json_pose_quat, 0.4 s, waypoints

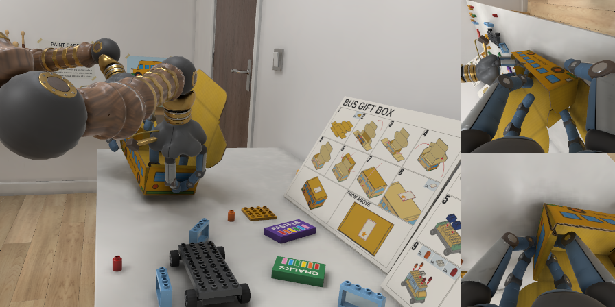R 653 -191 41, 18 29 -94, 65 68 33, 8, tips 0 -13 177, 15 4 173, 1 14 173, -11 -5 174. L 622 -6 141, 9 -72 -69, -66 48 -58, 88, tips 0 82 179, 27 0 179, 0 -25 179, -91 0 179. Base. Camera 191 -1131 371, 53 82 -23, 84 -53 6
{"right": {"position": [0.653, -0.191, 0.041], "rotation": [0.030, 0.359, 0.917, 0.170], "gripper": 0.008, "thumb": [0.000, -0.013, 0.177], "index": [0.015, 0.004, 0.173], "middle": [0.001, 0.014, 0.173], "ring": [-0.011, -0.005, 0.174]}, "left": {"position": [0.622, -0.006, 0.141], "rotation": [0.101, 0.339, -0.855, 0.380], "gripper": 0.088, "thumb": [0.000, 0.082, 0.179], "index": [0.027, 0.000, 0.179], "middle": [0.000, -0.025, 0.179], "ring": [-0.091, 0.000, 0.179]}, "base": [0.000, 0.000, 0.000]}

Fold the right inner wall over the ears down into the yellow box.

{"right": {"position": [0.653, -0.191, 0.042], "rotation": [0.029, 0.358, 0.917, 0.172], "gripper": 0.000, "thumb": [0.000, 0.005, 0.164], "index": [0.003, -0.009, 0.166], "middle": [-0.005, -0.005, 0.161], "ring": [0.011, 0.004, 0.158]}, "left": {"position": [0.622, -0.005, 0.140], "gripper": 0.080, "index": [0.018, 0.000, 0.179], "middle": [0.000, -0.016, 0.179], "ring": [-0.091, 0.000, 0.178]}}
